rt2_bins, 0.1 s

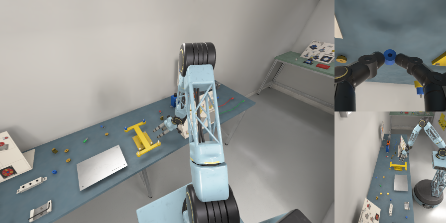R 697 -121 68, 50 18 -85, -32 95 1, 15, tips 0 -21 176, 30 103 172, 0 18 178, -30 106 171. Base. Camera 16 170 928, 68 -30 -68, -40 -92 0

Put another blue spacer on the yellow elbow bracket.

0 126 130 138 139 131 116 254 128 128 128 128 128 128 128 128 128 128 128 128 128 128 128
